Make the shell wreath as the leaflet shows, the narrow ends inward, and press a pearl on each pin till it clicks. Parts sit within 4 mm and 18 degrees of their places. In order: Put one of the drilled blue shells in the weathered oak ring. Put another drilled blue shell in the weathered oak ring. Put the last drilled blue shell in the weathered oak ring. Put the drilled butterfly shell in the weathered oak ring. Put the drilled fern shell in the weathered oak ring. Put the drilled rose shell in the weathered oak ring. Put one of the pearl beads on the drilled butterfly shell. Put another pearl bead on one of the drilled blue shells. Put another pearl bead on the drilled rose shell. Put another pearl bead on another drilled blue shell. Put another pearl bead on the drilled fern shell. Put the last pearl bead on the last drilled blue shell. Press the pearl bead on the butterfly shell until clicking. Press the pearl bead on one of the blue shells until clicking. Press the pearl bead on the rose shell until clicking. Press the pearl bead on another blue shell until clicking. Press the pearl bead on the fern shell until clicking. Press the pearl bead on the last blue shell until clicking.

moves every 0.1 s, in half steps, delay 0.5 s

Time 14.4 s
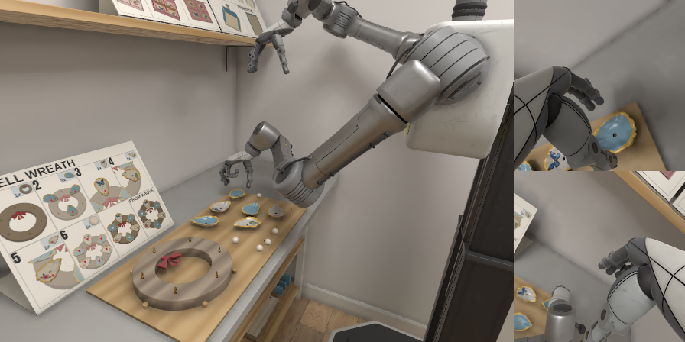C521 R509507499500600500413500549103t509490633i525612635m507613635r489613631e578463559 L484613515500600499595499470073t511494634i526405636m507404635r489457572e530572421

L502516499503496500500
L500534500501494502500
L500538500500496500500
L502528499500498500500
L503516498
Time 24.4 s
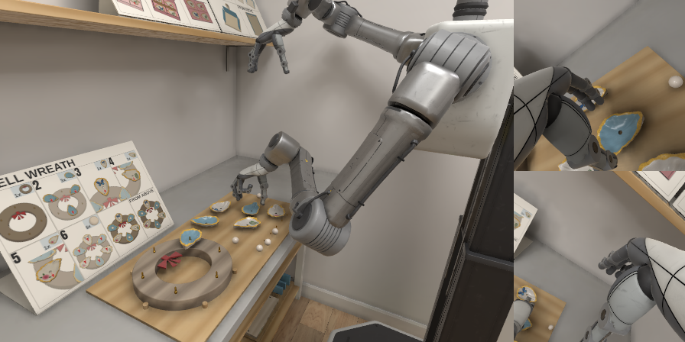C521 R509507499500600500413500549103t509490633i525612635m507613635r489613631e578463559 L498614482500600500592500461073t511494634i526404636m507405635r489457571e537583387

hold
L500498497
hold
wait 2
L503518500500504500500
L502536503500508500500
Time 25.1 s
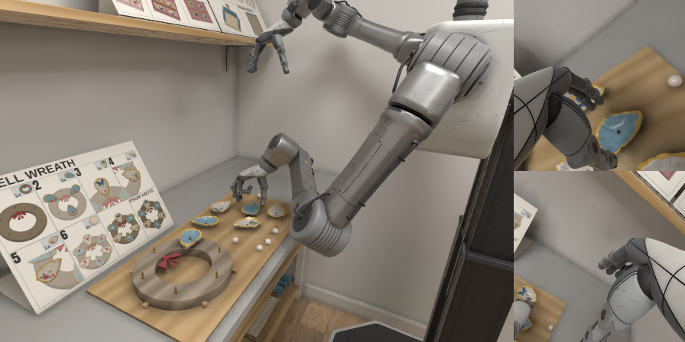C521 R509507499500600500413500549103t509490633i525612635m507613635r489613631e578463559 L498614482500600500592500460073t511494634i526404636m507405635r489457571e537583386

L502536503
L503528500e499500496
L503518500e498498497
L502508499e498498501
L502500499500502500500e500500503
Le498500501
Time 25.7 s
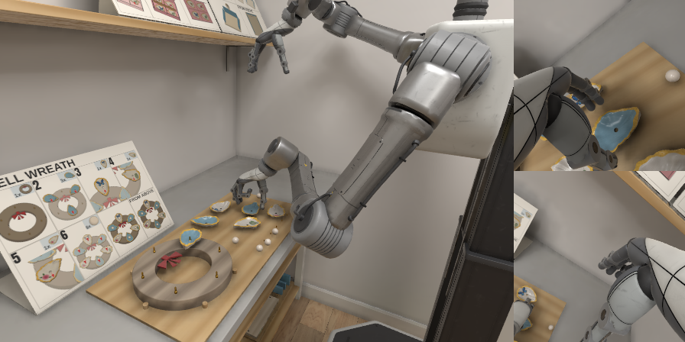C521 R509507499500600500413500549103t509490633i525612635m507613635r489613631e578463559 L498618482500600500591500458073t511494634i526404636m507405635r489457571e538583385

hold
hold
Lt500498500i499503500m500504500
Lt501494500i499506500m500507500
Lt501491500i500509500m500510500
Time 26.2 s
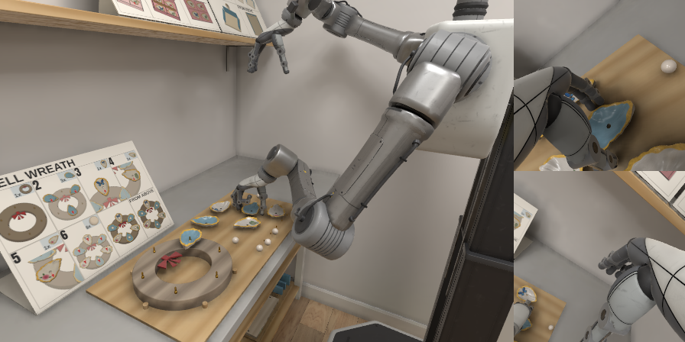C521 R509507499500600500413500549103t509490633i525612635m507613635r489613631e578463559 L498623482500600500590500457073t511494634i526404636m507405635r489457571e538584384

Lt502490500i500511500m500510500
Lt502490500i500511500m500506500
Lt500498500i500499500m500501500
Lt500493499i499499499m500502499r500500497
Lt500491499i499500499
L503484500t501490499i499504499m500505499r500500497
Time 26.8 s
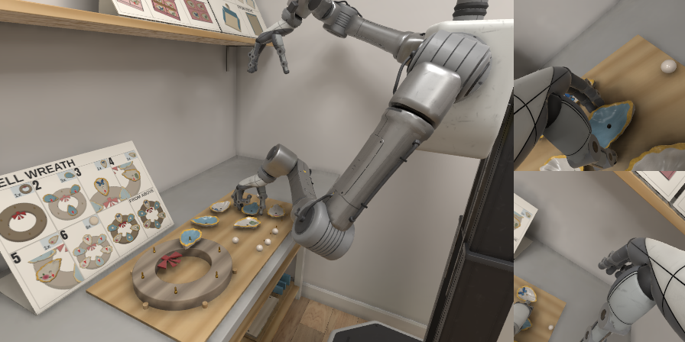C521 R509507499500600500413500549103t509490633i525612635m507613635r489613631e578463559 L498623482500600500590500456062t512489634i525410636m507412635r489457571e538584384

L503458500t500491499i500506500m500507499r500500497
L497436492t500492499r500500497
L486428478500502500500t500491499r500500497
L471438457500508500500t500490500i500504500m499505499r500499497e463472462
L454464432500512500500t500490500r500499497e464464432
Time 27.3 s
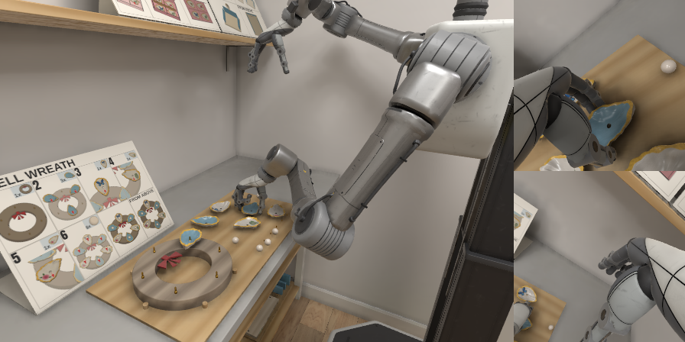C521 R509507499500600500413500549103t509490633i525612635m507613635r489613631e578463559 L498623482500600500590500456058t512487634i525412635m507413635r489457569e538584384

L442482416500514500500t500490500r500499497e471462415
L439490411500514500500t500490499m500505499e477460410
L440494413500514500500t500490499r500499498e483456414
L441492414500514500500t500490499e485450417
L442492416500514500500t500491499r499498499
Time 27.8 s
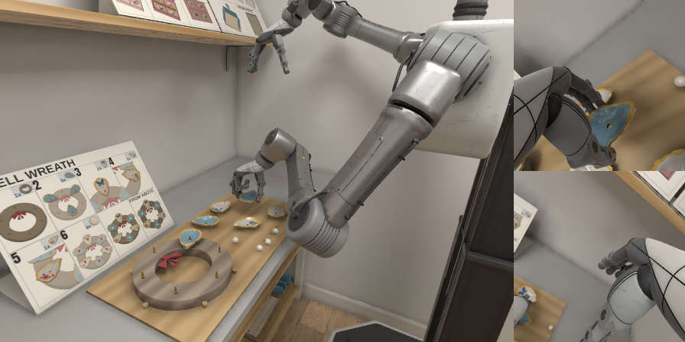C521 R509507499500600500413500549103t509490633i525612635m507613635r489613631e578463559 L495608477500600500589500454057t512487634i526414635m507414635r489456564e533580381

L442492416500514500500t500491499
L441494414500514500500t500490499
L441494414500514500500t500490499
L441492414500514500500t500490499
L441492414500514500500t500491499
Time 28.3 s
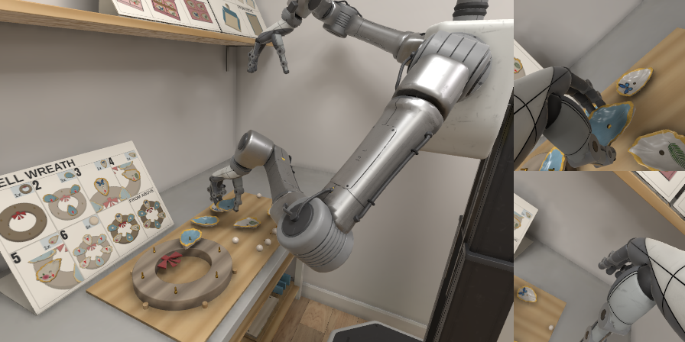C521 R509507499500600500413500549103t509490633i525612635m507613635r489613631e578463559 L478605454500600500582500442057t512487634i526414636m507414635r489455561e528568356

L441490414500514500500t500491499
L441490414500514500500t500491499
L442490416501514502500t500490500i499504500
L442492416501514502500t500490500
L441492414498514501500t500490499
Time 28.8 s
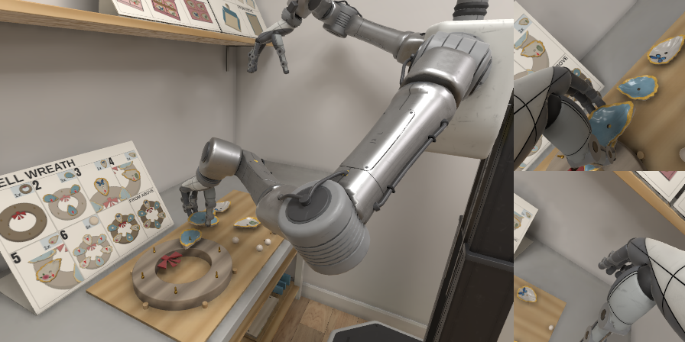C521 R509507499500600500413500549103t509490633i525612635m507613635r489613631e578463559 L462604430500600500573500432057t512487634i526414636m507414635r488453560e526552337

L442490416498514501500t500490499
L450492427500512500500t500490499
L462492444500510500500t500491499
L479494464t500491499
L490494483t500491499
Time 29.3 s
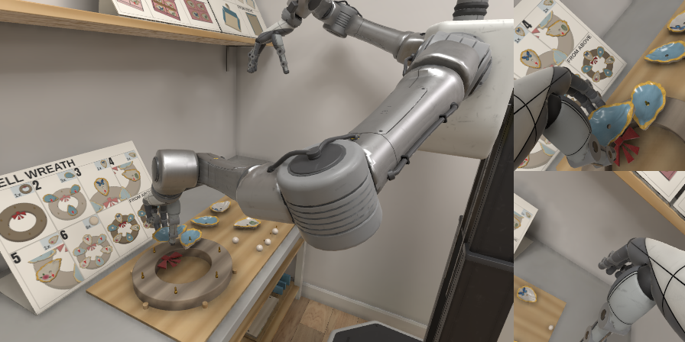C521 R509507499500600500413500549103t509490633i525612635m507613635r489613631e578463560 L445603407500600501563501422057t512487634i526414636m507414635r488453560e524535327

L498498494497502500500t500490499
L503498500t500490499
Lt500490499
Lt500491499
Lt500491499
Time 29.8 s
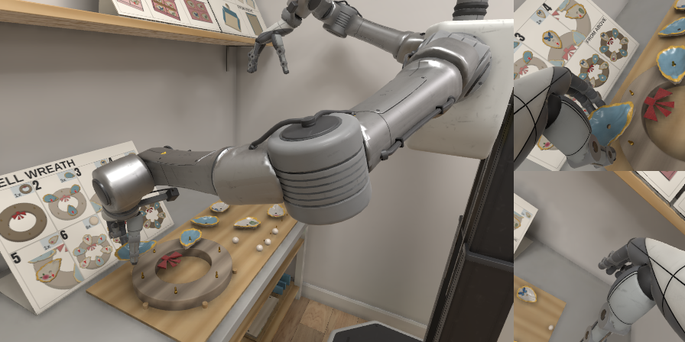C521 R509507499500600500413500549103t509490633i525612635m507613635r489613631e578463560 L433602389500600501555501416057t512487634i526414636m507414635r488453560e520528327

Lt500491500
Lt500490500
L505496504t499490500
Lt499490499
Lt499490499
L504496499t499490499
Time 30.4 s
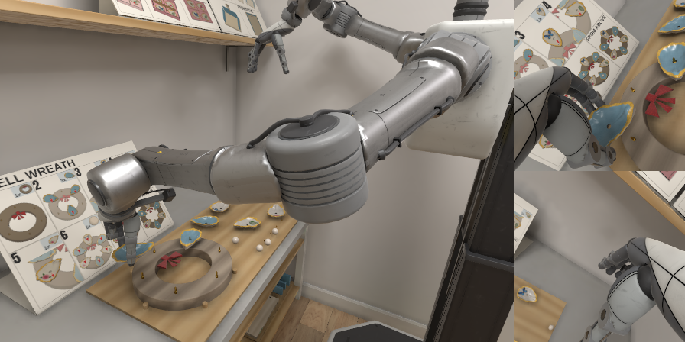C521 R509507499500600500413500549103t509490633i525612635m507613635r489613631e578463560 L432602388500600500554500416057t512487634i526414636m507414635r488453560e520528328

Lt499491499
L504500499t499491499
L513514498t499490499
L524532495t499490499
L523538494t499490499
L518536494t499490499
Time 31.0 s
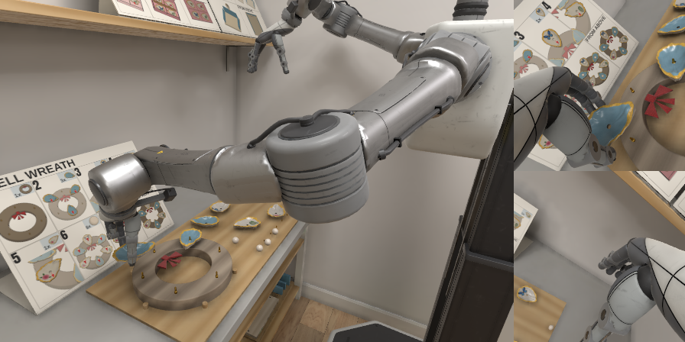C521 R509507499500600500413500549103t509490633i525612635m507613635r489613631e578463560 L432602389500600500554500416057t512487634i526414636m507414635r488453560e520528328

L510528497t499491499
L506522501t499491499
L504518502t499490499
L503514500t499490499
L502508499t499490499
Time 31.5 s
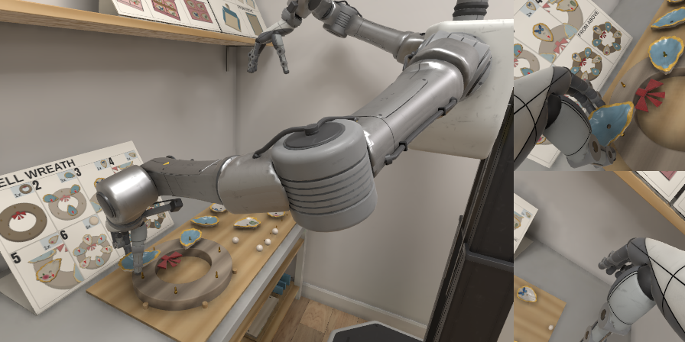C521 R509507499500600500413500549103t509490633i525612635m507613635r489613631e578463560 L436608387500600500554500416057t512487634i526414636m507414635r488453560e522530327

Lt499491499
Lt499491499
Lt499491499
Lt499491499
Lt499491499
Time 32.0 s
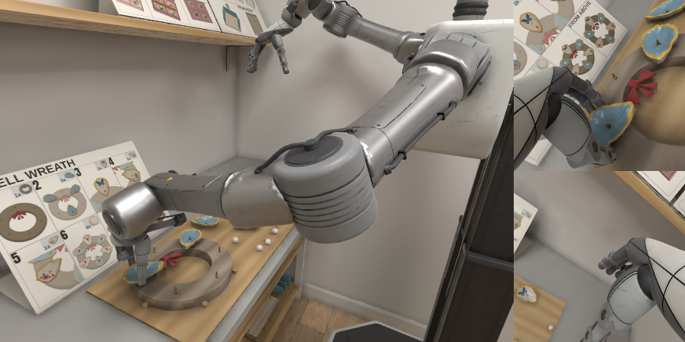C521 R509507499500600500413500549103t509490633i525612635m507613635r489613631e578463560 L436615387500600500554500416057t512487634i526414636m507414635r488453560e523534328

Lt499493500i500503500m500504500
Lt500498500i500501500m500501500
Lt500501500i500499500m500499500
hold
Lt500501500i500499500m500499500
Lt500501500i500499500m500499500
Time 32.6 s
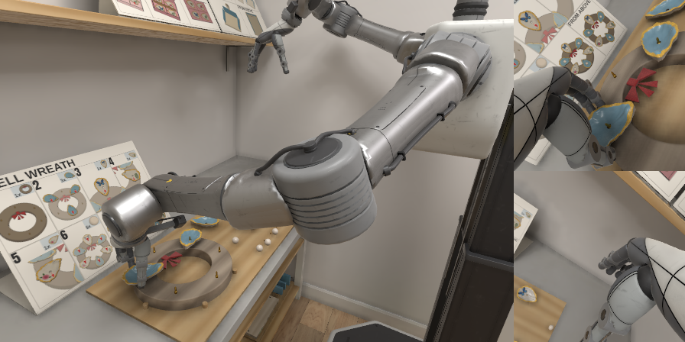C521 R509507499500600500413500549103t509490633i525612635m507613635r489613631e578463560 L436615387500600500554500416057t512487634i526414636m507414635r488453560e522535328

Lt500503500i500497500m500497500
Lt499506500i500493500m500493500r500501503
Lt499505500i500493500m500493500r501503506
Lt500503500r501503507
Lr500502507
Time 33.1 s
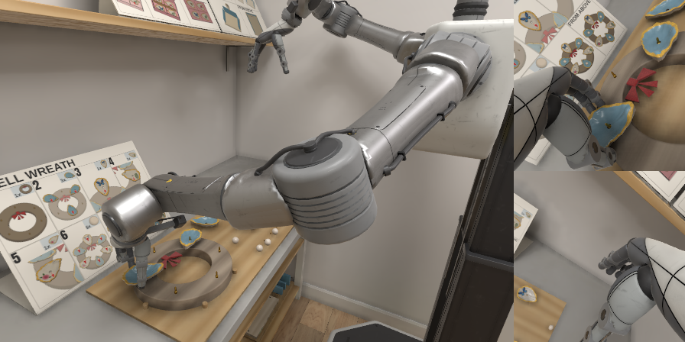C521 R509507499500600500413500549103t509490633i525612635m507613635r489613631e578463560 L436615387500600500554500416061t512489634i526412636m507412636r488453560e522535328

hold
Lr500500503
hold
L504490502
L504468502
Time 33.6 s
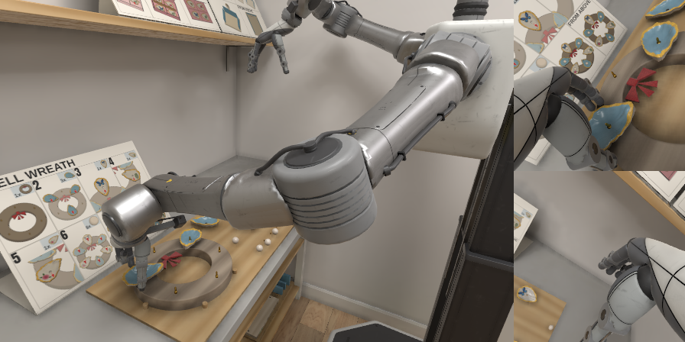C521 R509507499500600500413500549103t509490633i525612635m507613635r489613631e578463560 L436615387500600500554500416073t511494634i526405636m507405636r489456567e522535328

L505448506
L514444529500506500500
L526454557500512500500t500499500e485480506
L534476582500516500500
L536494595502518499500
L540502600502520499500
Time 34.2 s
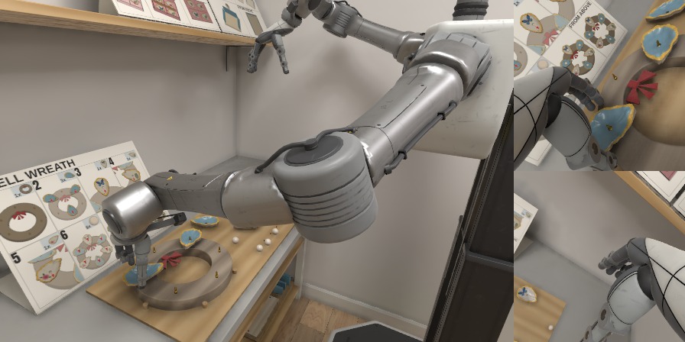C521 R509507499500600500413500549103t509490633i525612635m507613635r489613631e578463560 L436613387500600500554500416074t511494634i526404636m507404636r489457571e523533327

L541502598500520500500
L541502598501520502500
L543502597500520500500
L541502598500518500500
L541502598500518500500
